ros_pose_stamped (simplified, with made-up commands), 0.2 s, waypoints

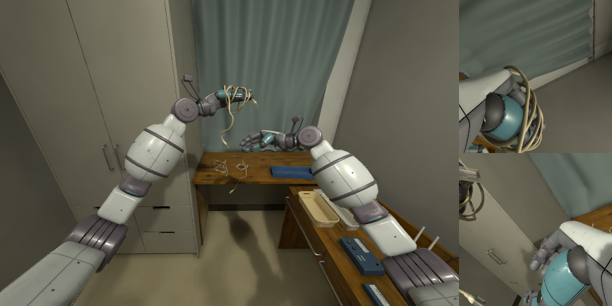R 805 -74 535, -16 91 -37, 98 18 0, 37, tips 21 29 153, 30 86 154, 5 86 155. L 812 -72 751, -9 -98 15, -100 9 0, 0, tips 14 -49 154, 30 -59 154, 6 -62 155. Base. Head 0 23. Camera 179 0 770, 92 0 -39, 0 -100 0
right_pose: {position: {x: 0.8052, y: -0.0736, z: 0.5346}, orientation: {x: -0.531, y: -0.635, z: -0.360, w: 0.430}}
right_gripper: {position: 0.0365}
right_thumb: {thumb_x: 0.0211, thumb_y: 0.0293, thumb_z: 0.1532}
right_index: {index_x: 0.0301, index_y: 0.0861, index_z: 0.1543}
right_middle: {middle_x: 0.0055, middle_y: 0.0864, middle_z: 0.1547}
left_pose: {position: {x: 0.8117, y: -0.0722, z: 0.7509}, orientation: {x: 0.439, y: -0.484, z: 0.511, w: 0.559}}
left_gripper: {position: 0.0000}
left_thumb: {thumb_x: 0.0139, thumb_y: -0.0489, thumb_z: 0.1538}
left_index: {index_x: 0.0300, index_y: -0.0586, index_z: 0.1535}
left_middle: {middle_x: 0.0063, middle_y: -0.0624, middle_z: 0.1549}
base: {forward: 0.0000, left: 0.0000, turn_left: 0.000}
head: {pan: -0.001, tilt: 0.398}

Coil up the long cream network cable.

right_pose: {position: {x: 0.7952, y: -0.0623, z: 0.5474}, orientation: {x: -0.523, y: -0.626, z: -0.371, w: 0.444}}
right_gripper: {position: 0.0315}
right_thumb: {thumb_x: 0.0211, thumb_y: 0.0323, thumb_z: 0.1532}
right_index: {index_x: 0.0291, index_y: 0.0861, index_z: 0.1543}
right_middle: {middle_x: 0.0055, middle_y: 0.0854, middle_z: 0.1547}
left_pose: {position: {x: 0.8114, y: -0.0721, z: 0.7513}, orientation: {x: 0.439, y: -0.484, z: 0.511, w: 0.558}}
left_thumb: {thumb_x: 0.0226, thumb_y: -0.0674, thumb_z: 0.1486}
left_index: {index_x: 0.0296, index_y: -0.0509, index_z: 0.1507}
left_middle: {middle_x: 0.0066, middle_y: -0.0568, middle_z: 0.1527}
